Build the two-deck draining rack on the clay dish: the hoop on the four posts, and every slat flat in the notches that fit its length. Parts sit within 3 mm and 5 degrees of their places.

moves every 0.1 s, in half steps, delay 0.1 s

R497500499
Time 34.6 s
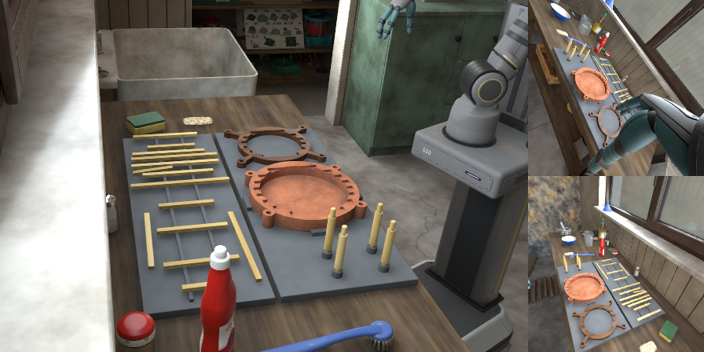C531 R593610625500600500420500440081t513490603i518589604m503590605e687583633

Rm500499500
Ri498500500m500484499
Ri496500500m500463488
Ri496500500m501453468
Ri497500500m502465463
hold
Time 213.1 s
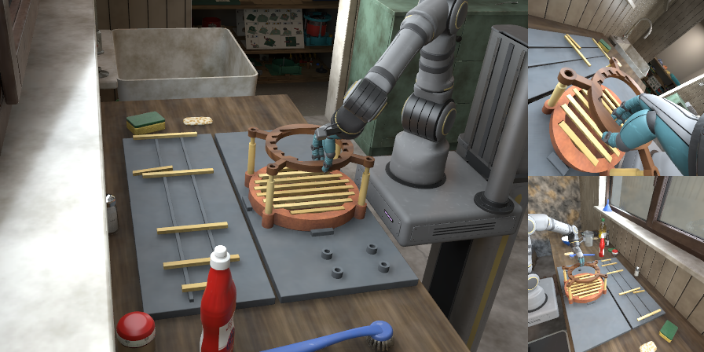C531 R542653525500600499467501594017t514526604i520557605m506555606e598578560

R498506501
hold
hold
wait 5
R498502504
R498508504
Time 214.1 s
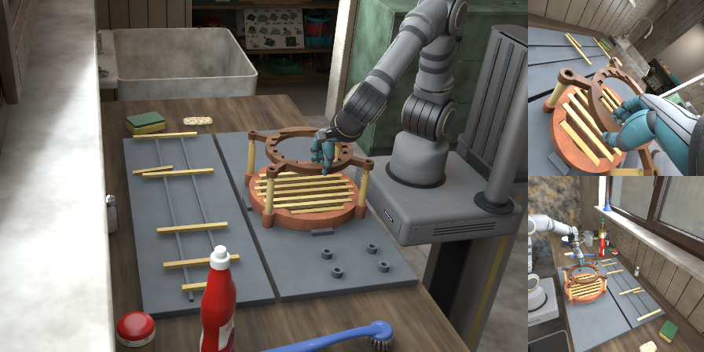C531 R542655525500600498467502594017t514526604i520557605m506555606e597578560

R499512503500500500500
R498514501
R498512501498500501500
R498510501
hold
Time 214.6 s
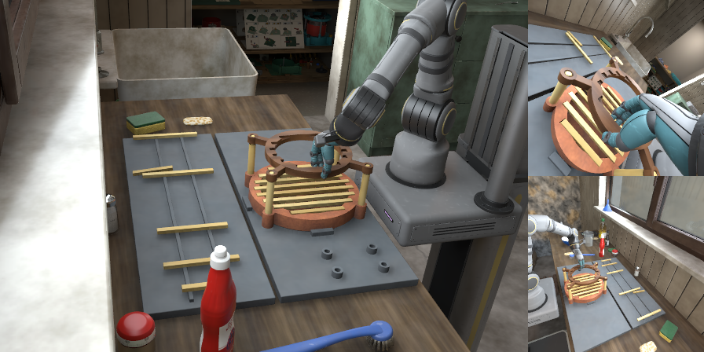C531 R542657525500600498467502594017t514526604i520557605m506555606e597578559

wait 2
R498500501t501514495i499493498m499492497
Rt500505499i500497500m500497499
Rt500499500i500501500m500501500
Rt500499500i500501500m500501500
Rt500498500i500502500m500502500
Rt500498500i500502500m500502500
Rt500494500i500505500m500505500
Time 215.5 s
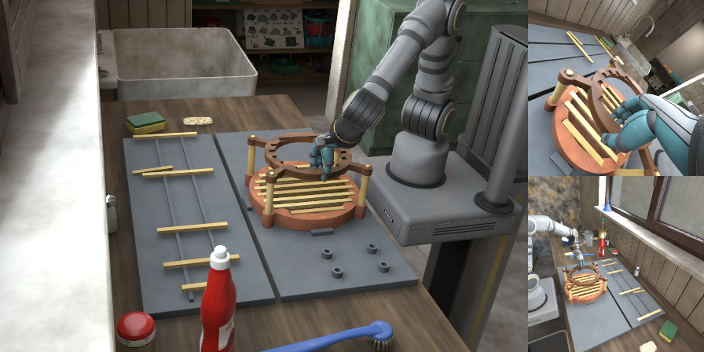C531 R542658525500600498467502594022t514524604i520559606m506558606e597578559

Rt499492500i500505499m500506499
Ri500503499m500504499
Ri500501500
hold
R499498503
hold
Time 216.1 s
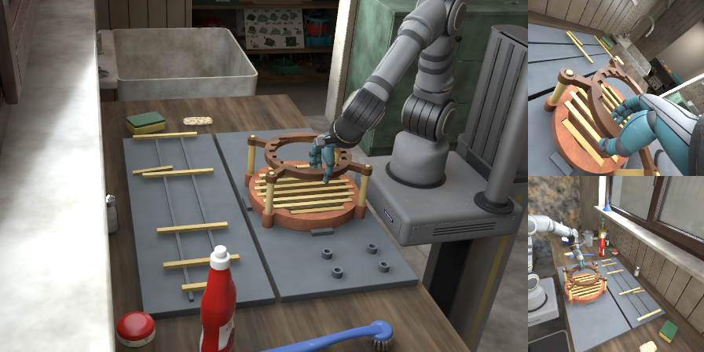C531 R542658525500600498467502594035t513516604i520564605m506563605e597578559

R498494501
R498492501
R498484501
R499478503
R498476501
R498480501
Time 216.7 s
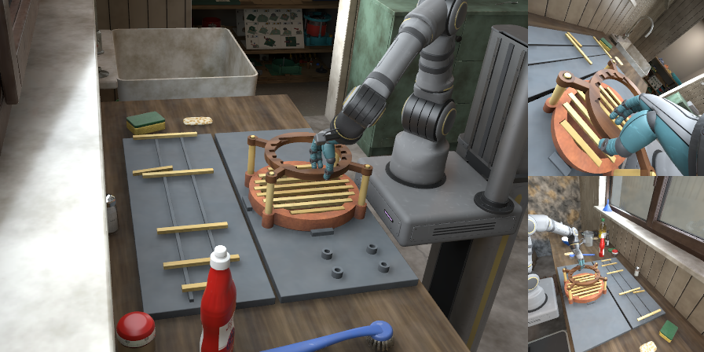C531 R542656525500600498467502594035t513516604i520564606m506563605e597578560

hold
hold
R498498501
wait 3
Rt499497501i499503501m499496499
Rt499489501i497512501m499484489
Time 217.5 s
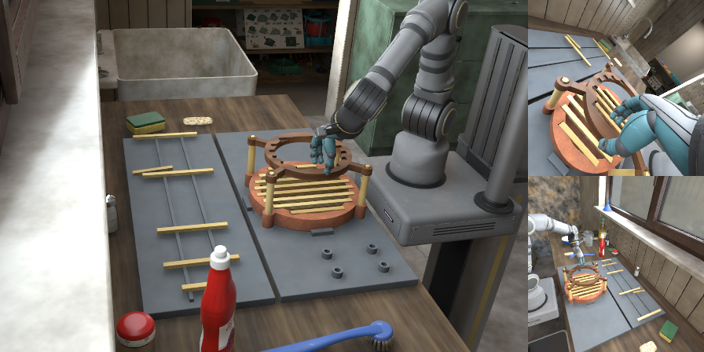C531 R542653525500600498467502594035t513516604i520564606m506563605e598578560

Rt500481501i496520500m499477476
Rt500478498i495521497m500479463
Ri495513497m501489473
Rt500491498m501497483
Rm500499493
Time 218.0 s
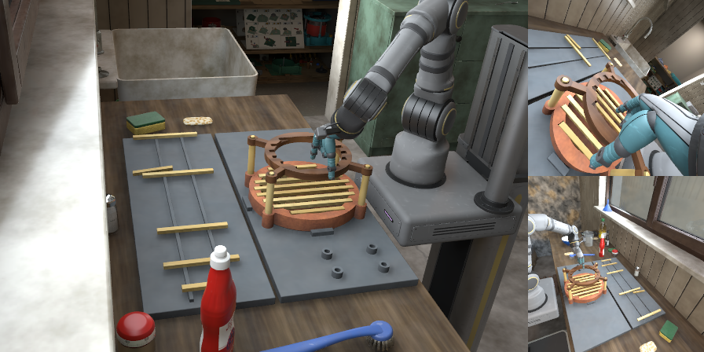C531 R542653525500600498467502594056t513493604i515586605m505537570e598578560

Rm500500496
hold
R498496501t500503501i500497501
R498486501499496498500t500508501i500492501
R497474499501490497500t500511501i500489501
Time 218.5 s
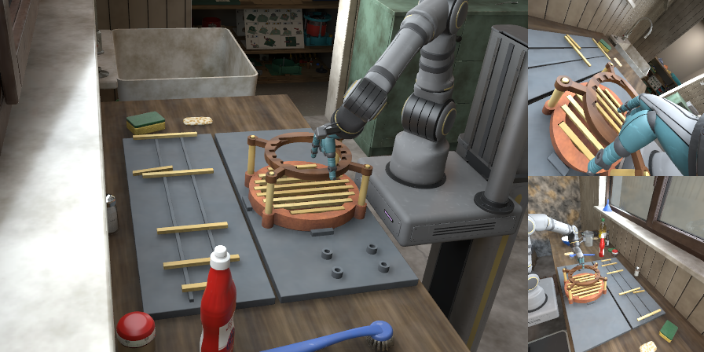C531 R542653525500600498467502594058t513491604i513587605m505537563e598578560

R496466498501480497500t500512500i500488500
R492464495503470498500t500512500i500488500
R490466492505462497500t500512500i500488500
R488470489504456495500t500514500i500488500
R487474487504454495500t500512500i500488500
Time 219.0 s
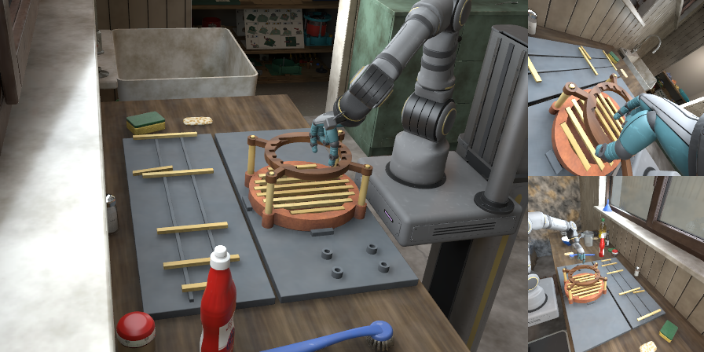C531 R541646524502600500449501586030t513509605i513567605m505537563e600577563

R485478488505454497500t500510500i500488500
R485482488505454497500t500509500i500495500
R487484487505454497500t500505500i500495500
R487486487505454497500t500503499i500494499
R487488487506454499500t500501500i500498500
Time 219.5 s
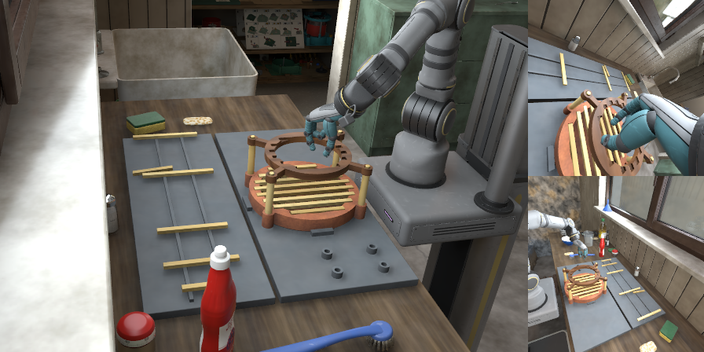C531 R538641521505600505422500563011t513523605i513555606m505537562e603577566

R487490487506454499500t500503499i500497499
R486492485506452499500t501510498i502491497m500500498
R484492486507452500500t500501500i500501500m500499500
R484492486507454500500t500504499i500496499m500500499
R486494485506454501500t500497501i499505502m500500501
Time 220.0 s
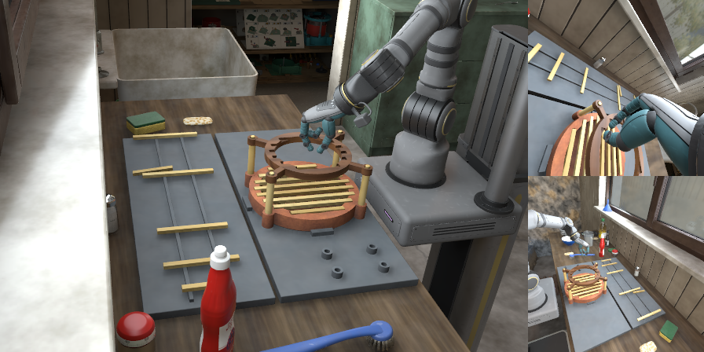C531 R536639518502599512405498531002t513528603i514549604m505536562e605576569

R485496483506454501500
R482496483506454501500
R481496481506454501500
R481498481506454501500
R482498478506452501500
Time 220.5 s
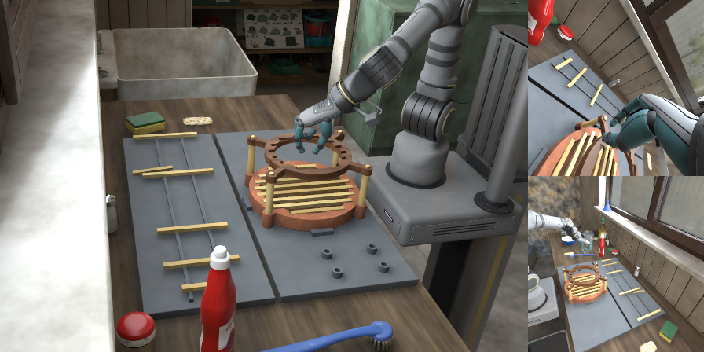C531 R532639514497599516400497500006t513526604i513552606m505536562e606576571

R480500479507454503500
R478500476505454504500
R476502477505454504500
R475502475503452505500
R474504474503452505500
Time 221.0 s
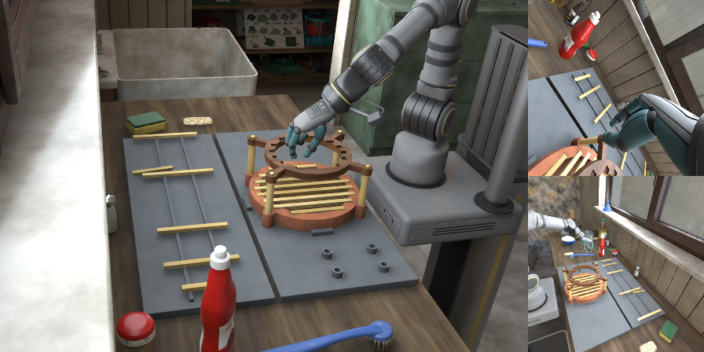C531 R527639508488598518408496461006t513526604i513552606m505536562e606576571

R473506472503454505500
R471508469503454505500
R468510468503454505500
R467512466503452505500
R466514465503452505500
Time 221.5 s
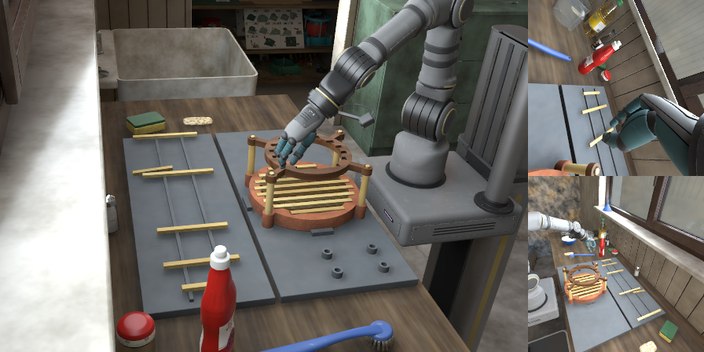C531 R521640501478597515428495431006t513526604i513552606m505536562e603576568

R465516463501452506500
R461518461501454506500
R459522460500454507500
R456524456500452507500e452516457
R454528453500452507500e443522458
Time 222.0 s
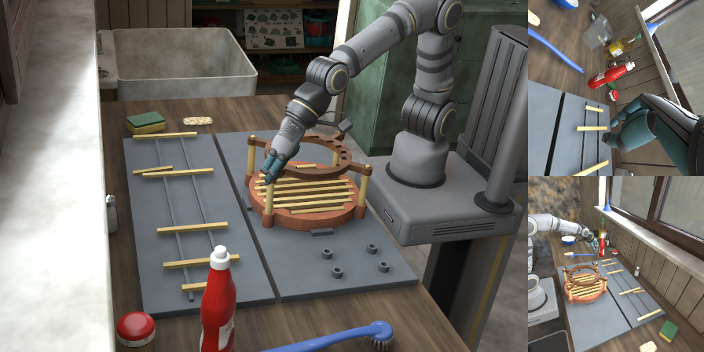C531 R513645492471595507457493410006t513526604i513553606m505536562e595578561

R454532449500452507500
R451538448500452507500
R447542446498452508500
R445548445497452507500
R443556443497452507500
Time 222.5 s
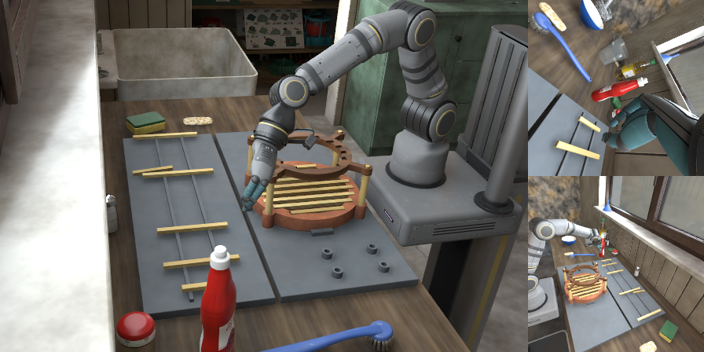C531 R502653480465594496492493401006t513526604i513553606m505536562e580585553

R442566442497454507500
R442576442497456507500
R449582449496464505500
R460582459496474505500
R473568472497484502500
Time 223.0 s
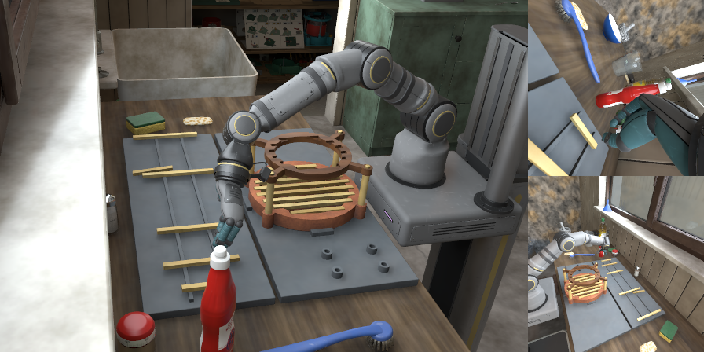C531 R490668467465592483524491403006t513526604i513553606m505536562e560604545

R485552483
R494530494
hold
hold
R498500501
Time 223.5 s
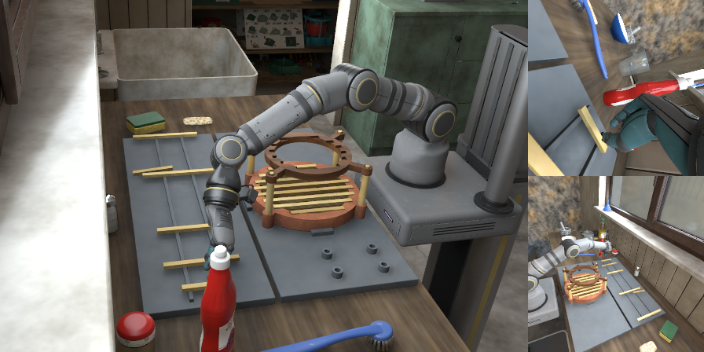C531 R488677464465592480529491405006t513526604i513553606m505536562e555615542

hold
hold
R501500502
R501504502
hold
hold
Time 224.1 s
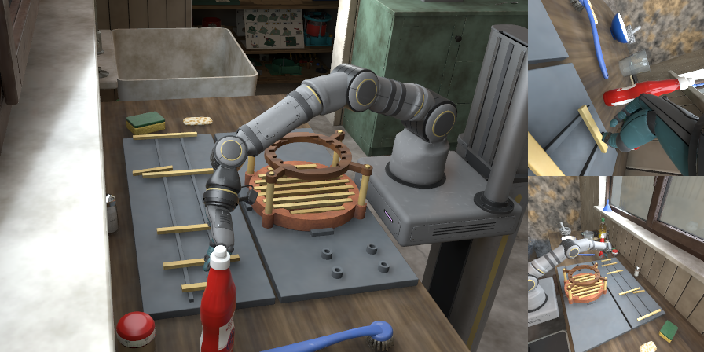C531 R487678464465592480529491405006t513526604i513553606m505536562e555616542

hold
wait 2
R499512503t499497500i499503500
R501524502
R501532502i500502500
R498528501499498503500t500499500
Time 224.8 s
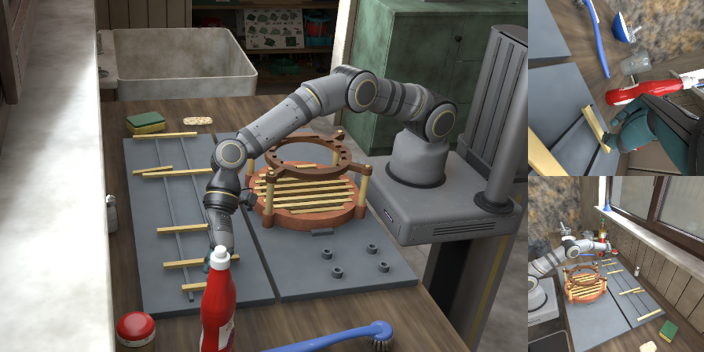C531 R487679464465592480529490405008t513525604i513554606m505537562e554617542

R498522501
R499514503
R501508502
hold
hold
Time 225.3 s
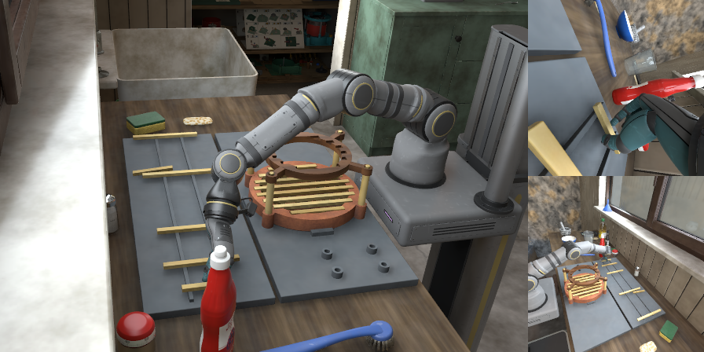C531 R487685464464591480530491405010t513523604i513555606m505537562e553619542

hold
Rt500505500i500494500
hold
Ri500494500
Rt500504500i501493500
Rt500501500i500497499
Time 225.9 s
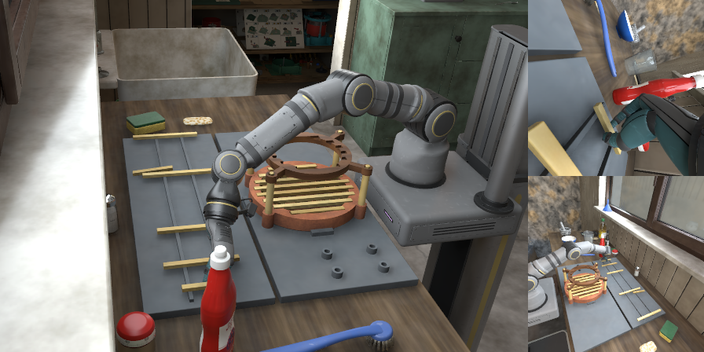C531 R487685464464591480530491405004t513527604i513550606m505537562e553619542

Rt500505498i501493497m500500498
R499496503t501505498m500500497
R499492503t501508498i501493498
R499480503m500500497
R499468503t501507499
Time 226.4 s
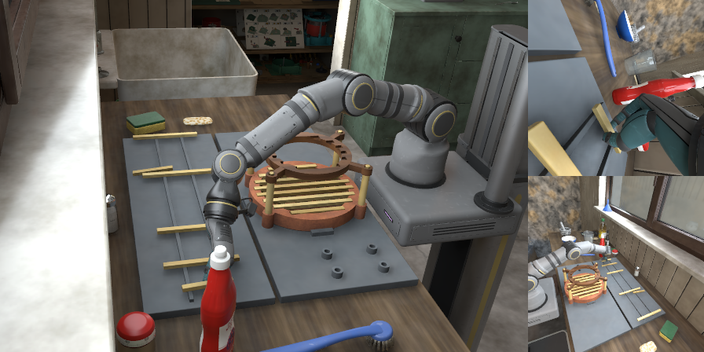C531 R487685464464591480530491405002t513527604i513547605m505537560e553618542

R497452511499504498500
R496436524499506498500m500500498
R493426545499512498500
R492420566500520500500e533422534
R491422588500530500500e544412544
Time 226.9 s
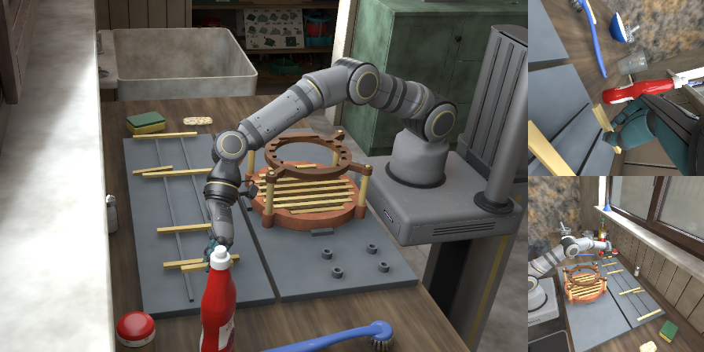C531 R487676466464591480527490404002t513527605i513548606m505537557e555611545

R496428604497538499500e555408551
R500436610497542499500
R506446612497544499500
R512454606497546499500
R516462601497546499500
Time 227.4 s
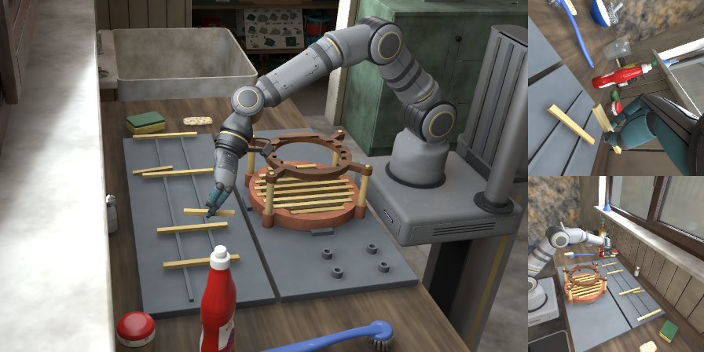C531 R486659489460591489499488401002t513527605i513548606m505537557e567592555

R520466596497546499500
R522472592500546500500
R525476586500546500500
R527478577498546501500
R528482575498546501500
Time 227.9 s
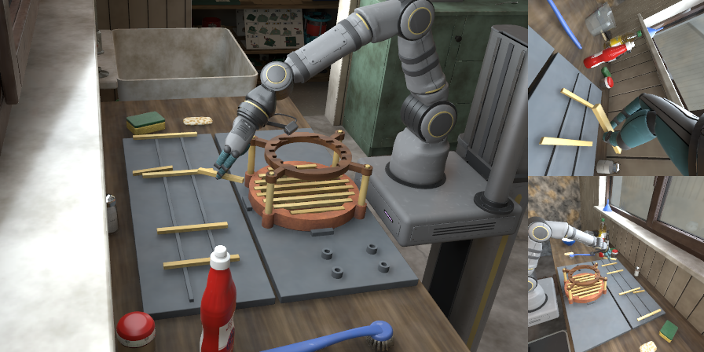C531 R490652510458591502465486407002t513527605i513548606m505537557e583581563

R529484569498546501500
R526488561498544501500
R525490551498538501500
R521492541498534501500
R519494538498532501500
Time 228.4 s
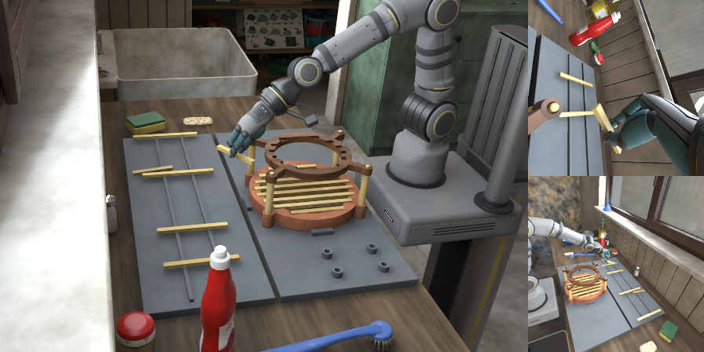C531 R497648525460591515437484424002t513527605i513548606m505537557e596577567

R519494538498532501500
R520494539498536501500
R523494540498540501500
R524492542499544503500
R525492541499546503500
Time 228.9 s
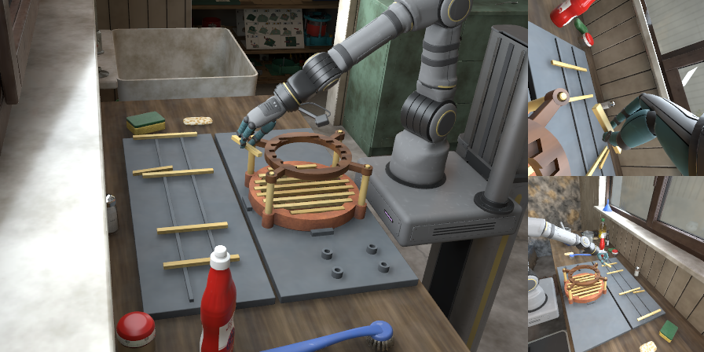C531 R502647534465591523419483443002t513527605i513548606m505537557e603576571

R525494541499546503500
R526496538499546503500
R527496535499546503500
R525498532499548503500
R525500529501548502500
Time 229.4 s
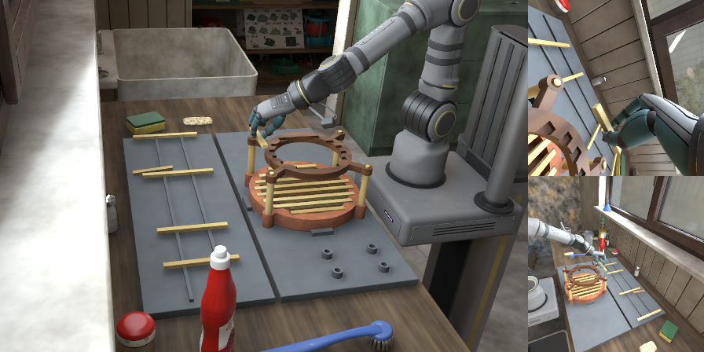C531 R508646542472590533406481471002t513527605i513548606m505537557e607576573

R524500527501546502500
R523500526501546502500
R523500526501546502500
R522500524501546502500
R521502522502546503500
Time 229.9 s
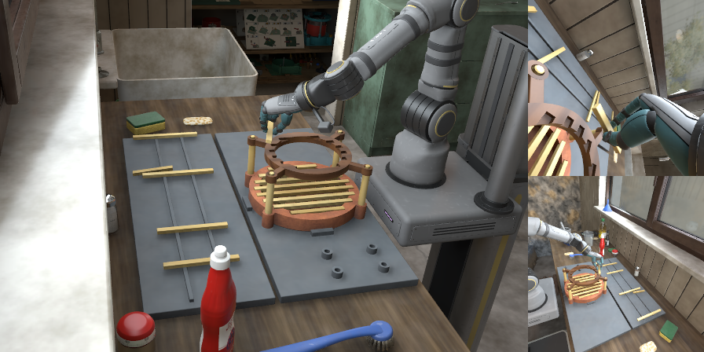C531 R514646549485590541403479509002t513527605i513548606m505537557e606576571

R518502522501546502500
R517502520501546502500
R519502519501546502500
R519504519503546501500
R519504519504546502500
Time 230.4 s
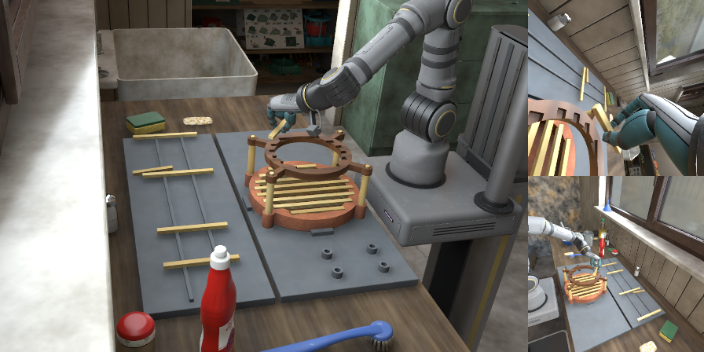C531 R519646553497589545411477539002t513527605i513548606m505537557e601577567

R519504519503546501500
R519504519501546502500
R519504519503548501500
R518506517503546501500
R513504513503534501500
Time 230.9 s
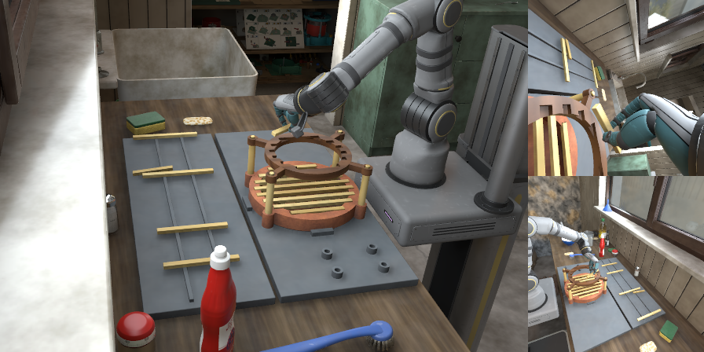C531 R524647557512589545430476567002t513527605i513548606m505537557e595578563

hold
R502502503
hold
hold
R506502506500516500500
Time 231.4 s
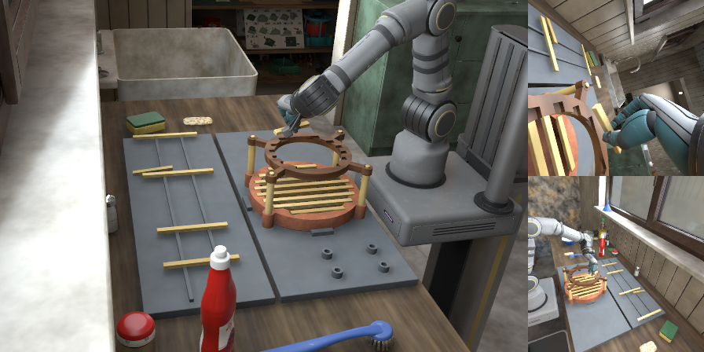C531 R526648559519588543444474578002t513527605i513548606m505537557e592579561

R515506512501532502500e485506483
R517510515503540501500
R517512513503538501500
R515512512502530499500
R511512510502524499500t502508498i501494498m500500499
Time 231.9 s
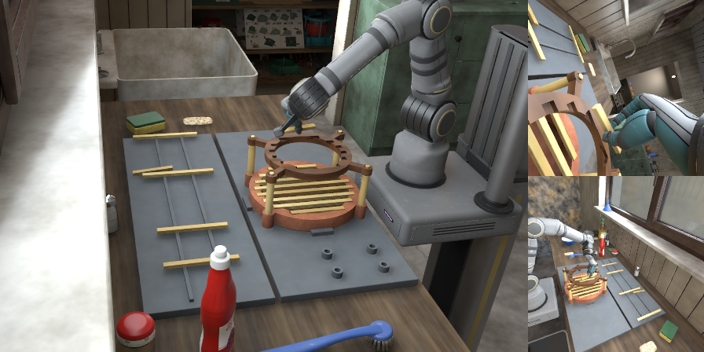C531 R529650561527588539461473588002t513527605i513548606m505537557e589580559

R507514507500514500500
R505512504500508500500
R502508503
R501504502500502500500
hold
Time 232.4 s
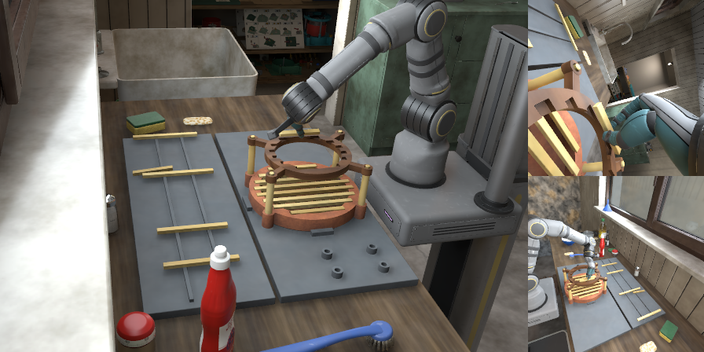C531 R531652562531588536471472592002t514528605i513548606m505537556e586581557

hold
hold
Rt500506498i501495498m499498500
hold
hold
Rm500499499
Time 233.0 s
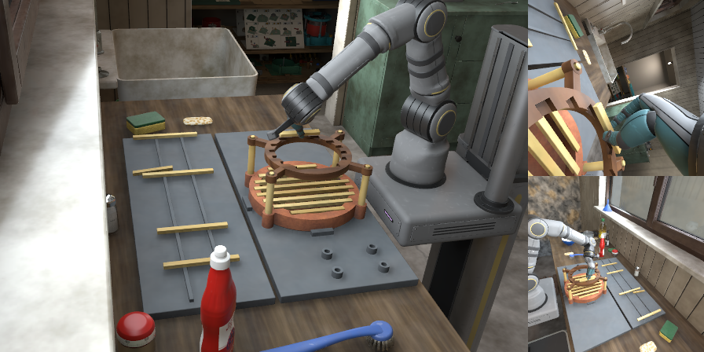C531 R532652562532588536471472592001t513528605i513548606m505535556e586581557

hold
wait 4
R498504501500502500500
R498510504500504500500
R498510504
R498508501
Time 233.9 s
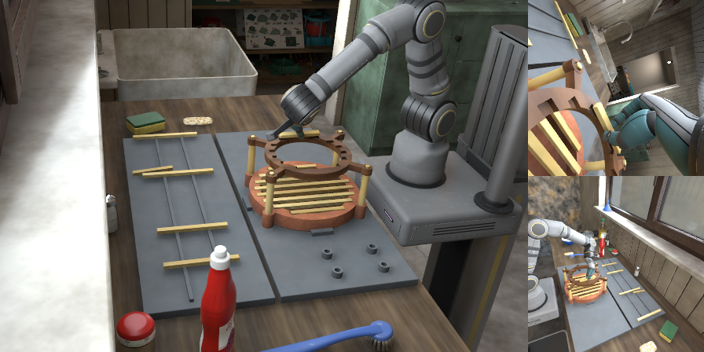C531 R531654562532588536473472592001t513528604i513549606m505535555e586581557

R500506500
R499504498
R499504498
hold
R500502500503500501500
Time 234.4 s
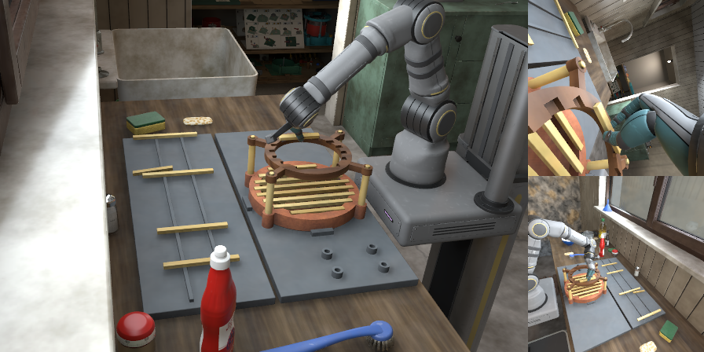C531 R531655562532588536473472592001t513528604i513549606m505535555e585582556

R500502500508500502500
R500504500511500503500
R500504500511500503500
hold
R498500501
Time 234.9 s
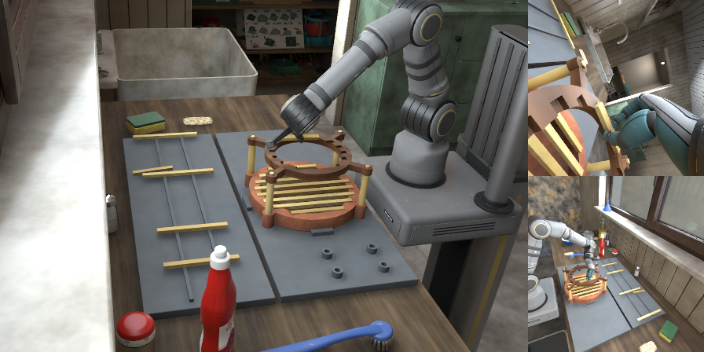C531 R532655562531586541474466590001t513528604i513549606m505535555e584583555

hold
hold
R498502501
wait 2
R499502503t501504499i501496499m500500499
Rt500501500i500498500
Rt500499500i500501500m500500501
Rt500498500i500501500m500500501
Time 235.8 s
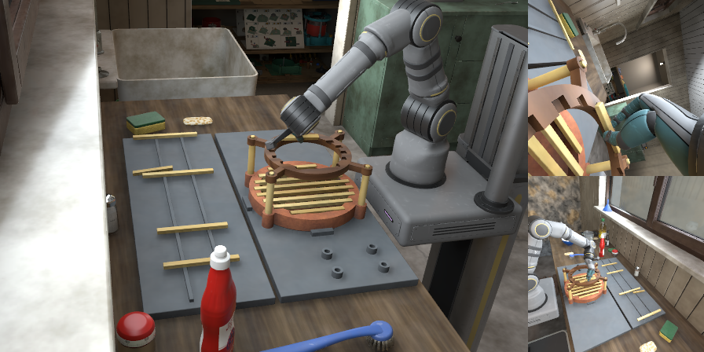C531 R531655562531586542474466590001t513528604i514549606m505535555e584583555

Rt500498500i500502500
Rt500497500i500502500
Rt500499500i500502500
hold
Ri499502500
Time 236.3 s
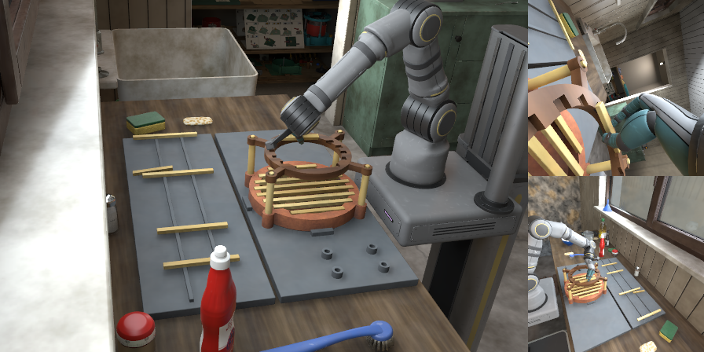C531 R531656562531586541474466590005t513525604i513552606m505535556e584583555

Ri499502499
R500498500
R500496500i500501500m500500502
R500492500m500501503
R498482501i500499500
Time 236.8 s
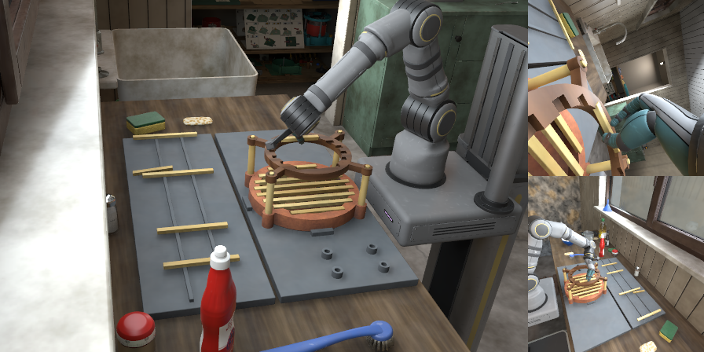C531 R532656562531586541474466590006t513525604i513554605m505535556e584583555

R496472500m500500502
R484460489497500507500m500501504
R469456472491502512500
R444464448485500521500
R425478429479500527500
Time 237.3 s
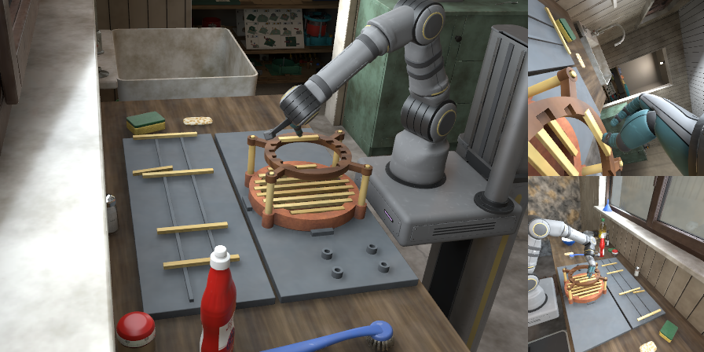C531 R529649560528588540475467591006t513525604i513553605m505536561e585582555

R413494417477498531500m500501501
R408506413477498531500
R407516412477498528500
R407524412476496526500
R408534413478496525500
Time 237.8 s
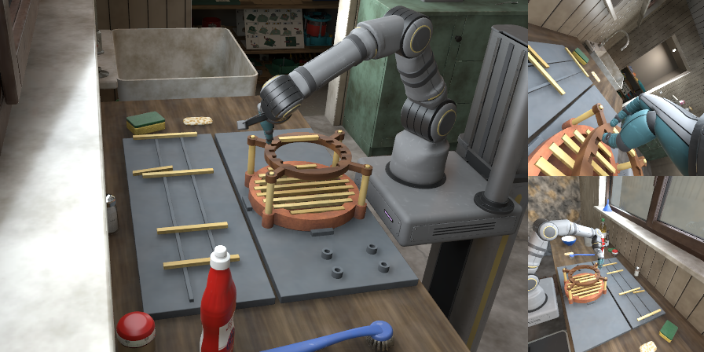C531 R513647544510596526480476595007t513525604i513553605m505537562e577588548

R409540415478494525500
R410548417478494525500
R414554419476492526500
R419564423476492526500
R424574427476492526500
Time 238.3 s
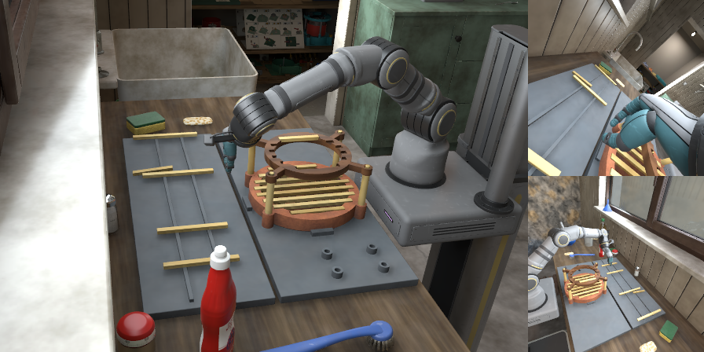C531 R492655524491599511480488597007t513525604i513553605m505537562e566602539

R437580440479492523500
R450578454483494518500
R468568471489496512500
R481554484
R491536494498498504500
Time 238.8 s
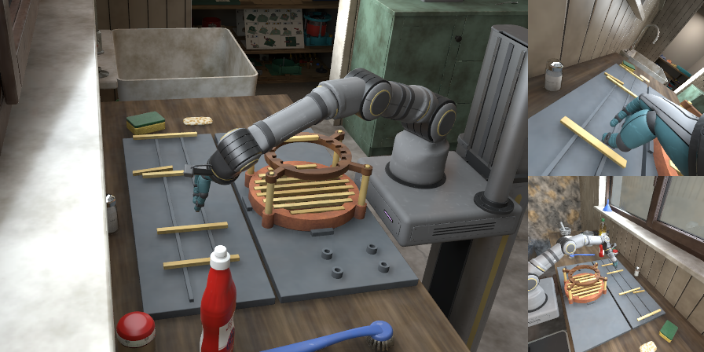C531 R478671510475597495477499597007t513525604i513553605m505537562e560617534

R497520499
hold
hold
hold
hold
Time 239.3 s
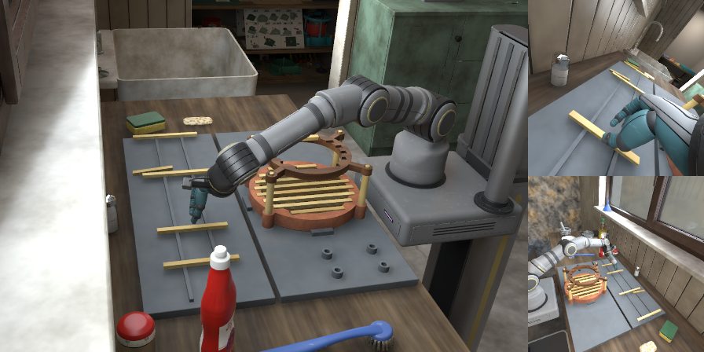C531 R476678508473596493476500597007t513525604i513553605m505537562e559619533

hold
R499514503t500498500i500502500
R498526504
R499534506
R499530503
R501524502
R501516502
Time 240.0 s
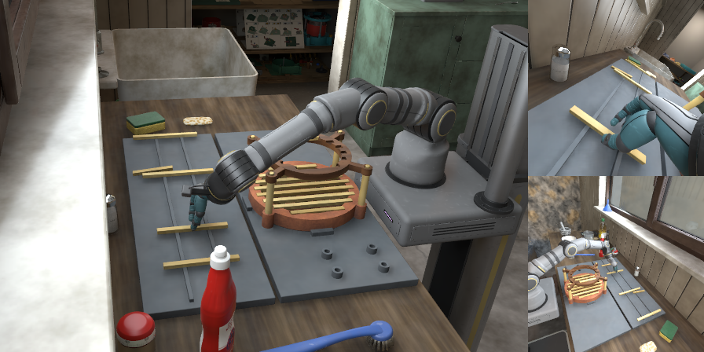C531 R476682508473596493476500597009t513524604i513555605m505537562e558621533

hold
hold
hold
Rt500503500i500498500
Rt500505500i500496500
Rt500505500i500496500
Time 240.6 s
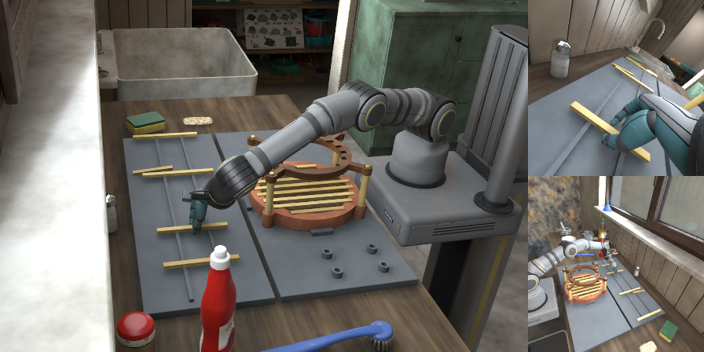C531 R476685509473596493476500597008t513525604i513554605m505537562e558622532

Rt500505500i500495500
Rt500505500i501495500
Rt500501500i500499500
Rt501505498i501495498m500500499
Rm500500497
